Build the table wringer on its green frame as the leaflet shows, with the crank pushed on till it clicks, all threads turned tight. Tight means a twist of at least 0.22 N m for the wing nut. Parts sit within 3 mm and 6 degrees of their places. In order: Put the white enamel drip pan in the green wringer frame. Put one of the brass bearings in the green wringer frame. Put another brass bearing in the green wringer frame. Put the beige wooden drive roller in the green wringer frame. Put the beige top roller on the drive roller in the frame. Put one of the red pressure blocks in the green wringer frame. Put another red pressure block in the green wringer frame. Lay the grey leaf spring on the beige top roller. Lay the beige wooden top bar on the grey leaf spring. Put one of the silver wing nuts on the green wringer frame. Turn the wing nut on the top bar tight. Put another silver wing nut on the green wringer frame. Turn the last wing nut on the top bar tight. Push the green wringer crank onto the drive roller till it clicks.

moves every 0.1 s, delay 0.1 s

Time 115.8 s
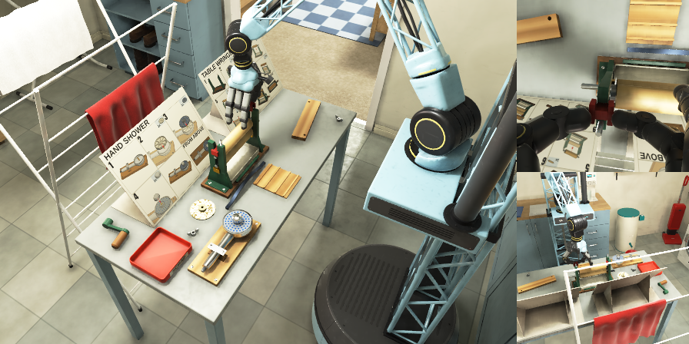C547 R492732553510599508450512414022t500475658i530595677m500520661r470595676e571589529

R501510500
R501520500
R500521501500501500500
R501516501t500505498m500494498
R501511501
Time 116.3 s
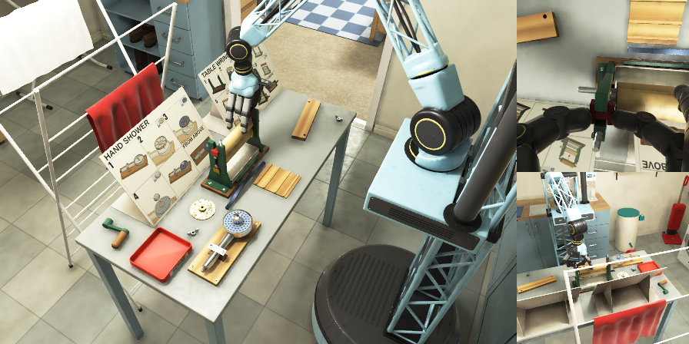C547 R492739554510599507450512414022t500475657i530595677m500520661r470595676e569592531

R501508501
hold
R501502500
hold
hold
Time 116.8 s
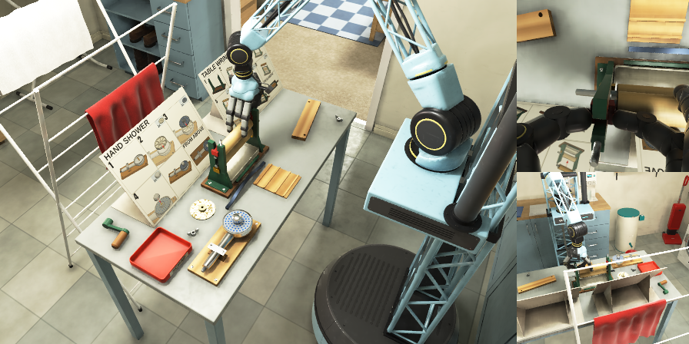C547 R492742554510599508449511415022t500476658i530595677m500521661r470595676e567593532

Rt500502499m500496499
Rt500501500m500499500
Rt500499500m500501500
Rt500499500
Rt500498500m500502501
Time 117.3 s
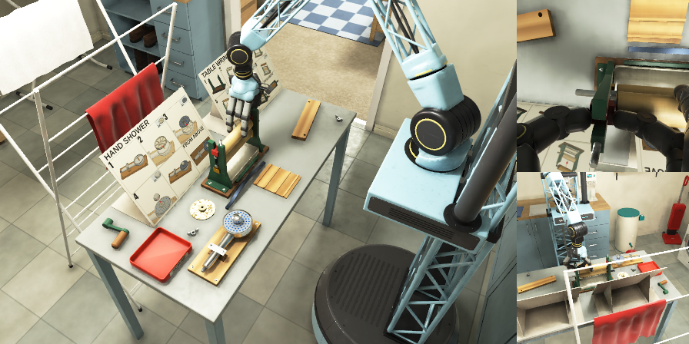C547 R492742554510599508449511414022t500475658i530595677m500521660r470595676e567593532

Rt500498500m500502500
Rt500495500i500502499m500506500r500502499
Rt500494500i500516491m500508499r500514493
Ri500519489r500522487
Rt500497500i500519488m500503500r500520487
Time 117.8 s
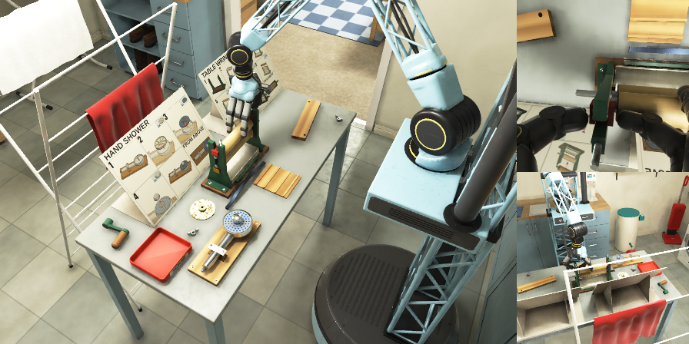C547 R493742554510599508449512415034t500470657i530603673m500528660r470603672e567593532

Ri500515489r500516488
Ri500512491r500510492
R500495500
R500485500i500504497r500503498
R500480500i500501499r500502499
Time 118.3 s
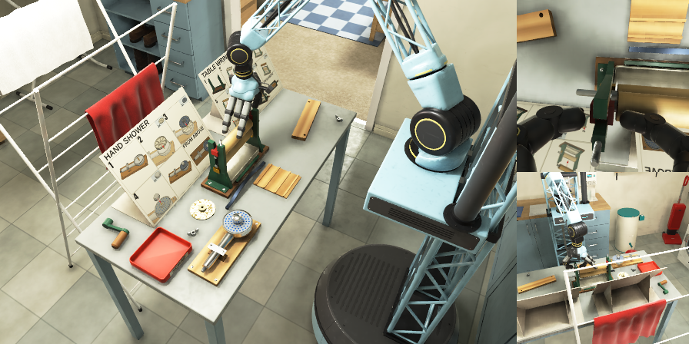C547 R493740554510599508450512414038t500468657i530624658m500529660r470624658e568592531

R500481500
R500487500
R500493500i500502498
R500497500r500501499
hold
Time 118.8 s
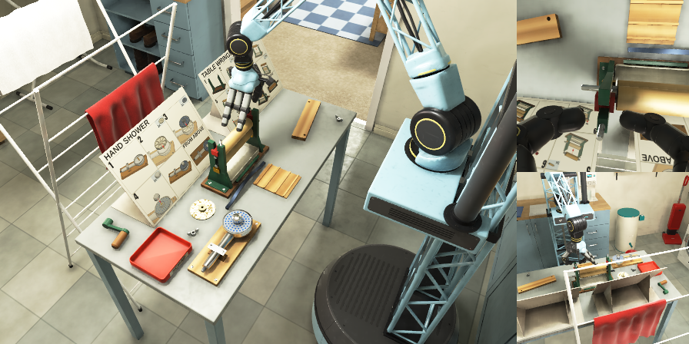C547 R493733554510599508450512414038t500468657i530623659m500529660r470623658e571589530

hold
Rt500500501
Rt500494508i500498502m500507507r500497502
Rt500475519i500490508m500526517r500489509
Rt500456519i500478515m500547518r500478515
Rt500449511i500472516m500551510r500474514
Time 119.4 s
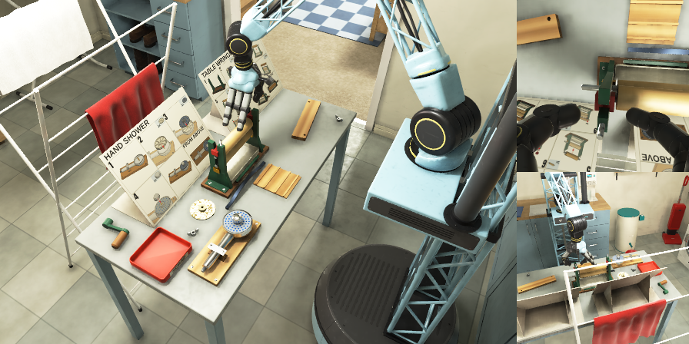C547 R493733554510599508449512414085t500447675i530611668m500555677r470612668e571589530

Rt500462502
hold
Rt500491497i500497500m500505498
Rm500502499r500498501
R500497500t500499499i500498500m500499500r500496501
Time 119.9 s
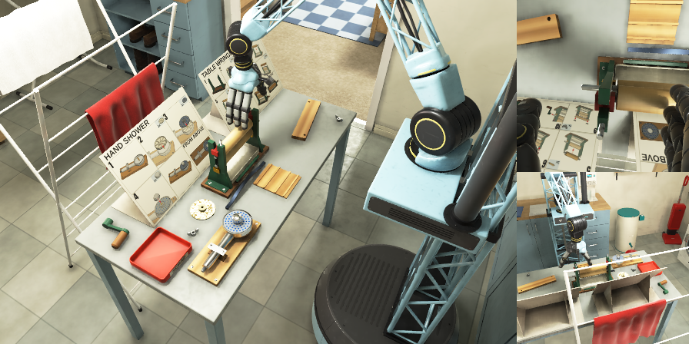C547 R493733554510599508449512414152t500409677i530590678m500590678r470592677e571589530

R500485500t500504500i500495500m500495500r500493501
R500470500t500508500i500492500m500492500r500491500
R501457500t500510500i500490500m500490500r500490500
R500450500t500510500i500490500m500490500r500490500e522483489
R500447500t500509500i500490500m500490500r500490500e522483488
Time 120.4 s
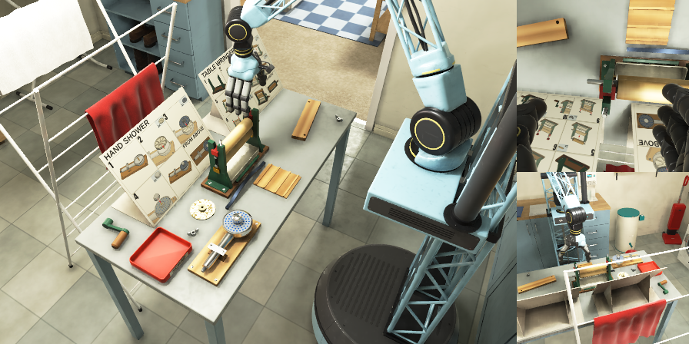C547 R493716554509599508450512414136t500419677i530578678m500578678r470578679e579582525

R500446501t500507500i500490500m500489500r500490500
R500445500t500506499i500489499m500489499r500489499
R500447499499501500500t500506499i500489500m500489500r500489500
R500455495500506501500t500507499i500489500m500489500r500489500
R499466489501511502500t500508499i500489500m500489500r500489500
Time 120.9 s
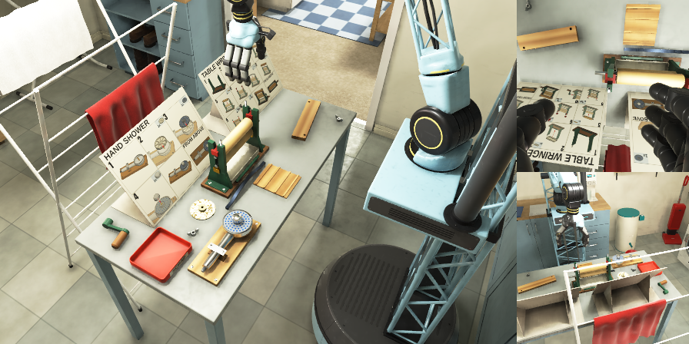C547 R493690553508599507448511415112t500428676i530564678m500564678r470563678e587575517

R499482483501514503500t500509500i500488500m500489500r500489500
R500494481501517504500t500509500i500488500m500489500r500489500
R500500482501518504500t500510500i500488500m500488500r500488500
R500500482501518504500t500510500i500489500m500488500r500488500
R500500480500518504500t500511500i500489500m500488500r500488500
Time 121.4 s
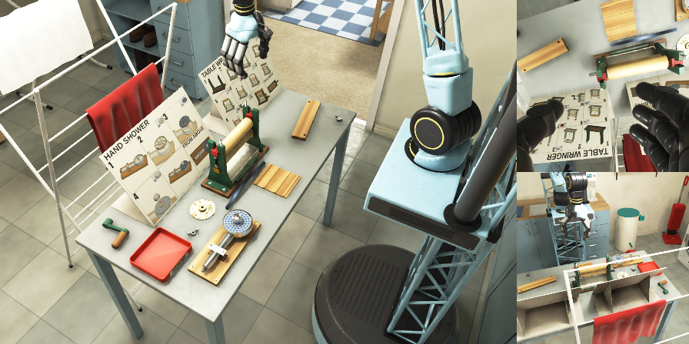C547 R492683544504600508425508435083t500440676i530546678m500547678r470546678e591570507

R500499480500518505500t500510500i500488500m500488500r500488500
R500500481501518505500t500510500i500488500m500488500r500488500
R500500481500518505500t500511500i500489500m500490500r500494500
R499500480500518505500t500512500i500495500m500495500r500495500
R499499481500518505500t500512500i500497500m500497500r500496500
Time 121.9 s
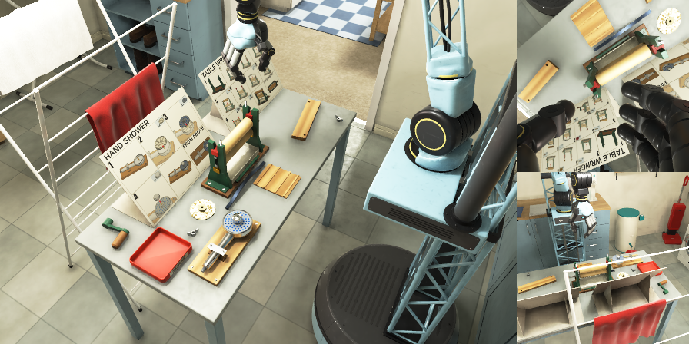C547 R492683533497600509405500468050t500456676i530529678m500529678r470531678e594566497

R500500481499517504500t500512500m500498500
R500500481499517504500t500501500m500499500r500499500
R500500481499518505500t500503499i500497499m500497499r500497499
R500499480499518505500t500502500i500499500m500499500r500499500
R501500480499518505500t500505500
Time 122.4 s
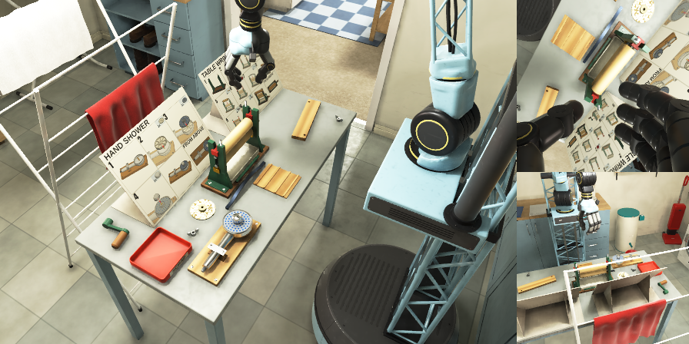C547 R492683523492599509400492498040t500464676i530527678m500527678r470527678e597564491

R499500481498518505500t500505500m500501500r500501500
R500500481498518505500t500501500
R499499481498517505500t500503500i500498500m500499500r500499500
R500500480498517505500t500501500i500501500m500500501r500500501
R500503481497517505500t500502500i500499500m500499500r500499500
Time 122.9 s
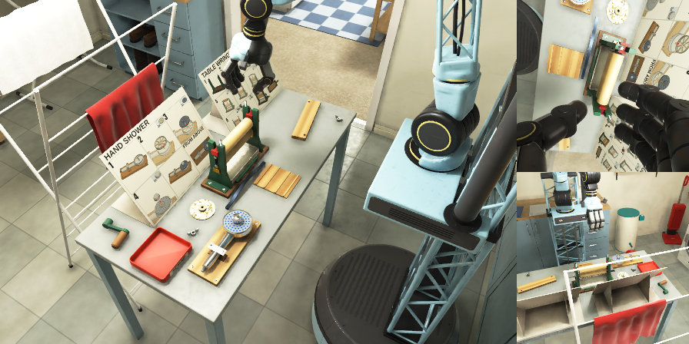C547 R491683513486599510407484532035t500468676i530526678m500527678r470527678e601562485

R501517485498514504500i500501500m500501500r500501500
R500534490498510503500
R499547495499505501500t500501500
R500552498
R500554499e471512521
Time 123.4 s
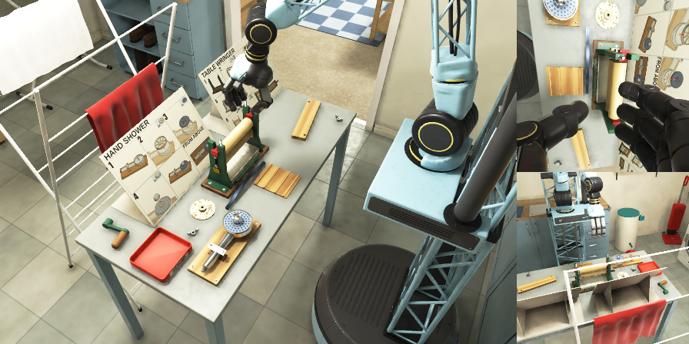C547 R491699507484598510415481550034t500470676i530527678m500528678r470528678e597563485

R501554500e468514521
R501554501
R500554499
R500555499
R500554500
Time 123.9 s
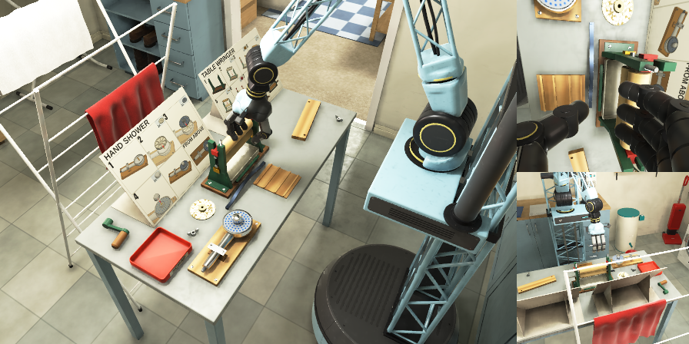C547 R491732506484598510415481550034t500470676i530527678m500528678r470528678e573573496

R501554500
R501554500
R500553500
R500550501
R501539501
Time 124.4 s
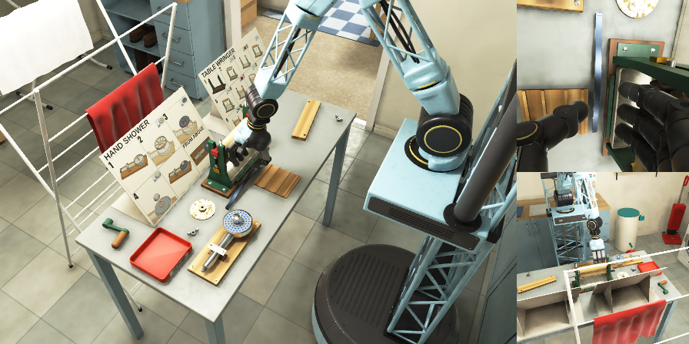C547 R491759506484598510415481550034t500470676i530527678m500528678r470528678e554585495

R501528501
R500516501
R500507501
R500502500
hold
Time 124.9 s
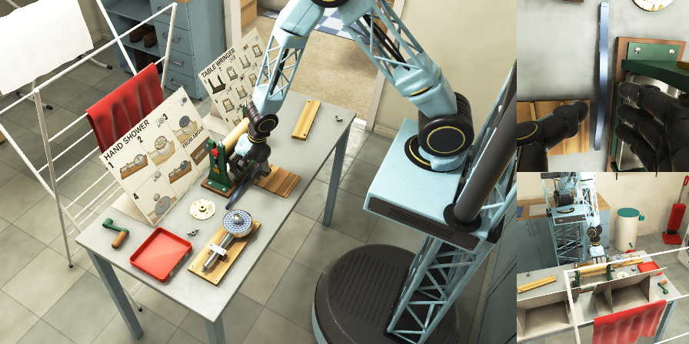C547 R491770507483598510415481549034t500470676i530527678m500528678r470528678e542593491

hold
hold
R499509501t500503500i500497500m500496500r500496500
R497518502t500505500i500495500m500495500r500495500
R496520502m500495500r500495500
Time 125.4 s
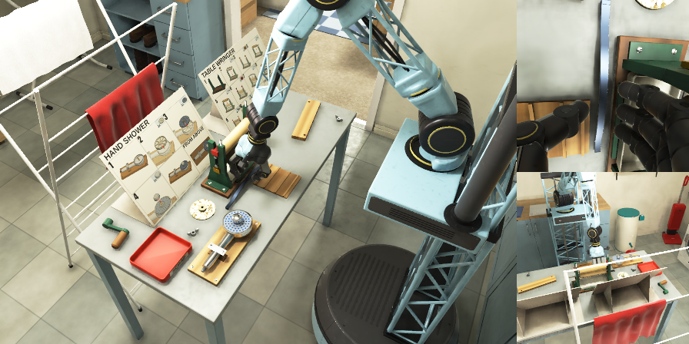C547 R491774507483598510415481549030t500472676i530525678m500525678r470525678e538597489

R498515501500500501500t500505500i500495500m500495500r500495500
R500511501t500501500i500499500m500499500r500499500
R501508500t500506498i500497499m500497499r500497499
R500505500t500502500i500498500m500498500r500498500
R501502500t500504499i500498500m500497500r500497500
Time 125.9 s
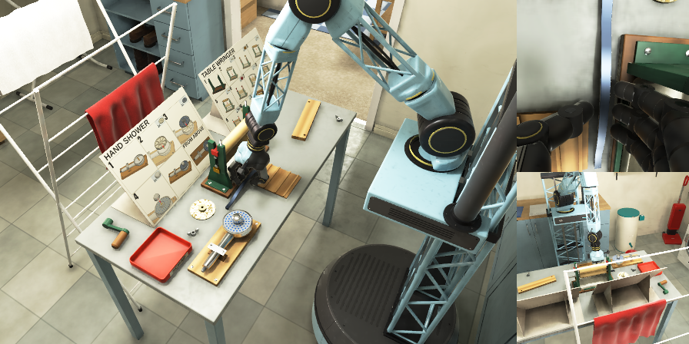C547 R490779507483598510415480550020t500477675i530521678m500521678r470521678e534601488

R500501500t500499501i500500501m500500501r500500501
Rt500502500i500499500m500499500r500499500
Rt500500501m500498500r500498500
Rt500503501i500495500m500495500r500495500
Rt500504501i500495500m500495500r500495500
Rt500505500i500495500m500495500r500495500
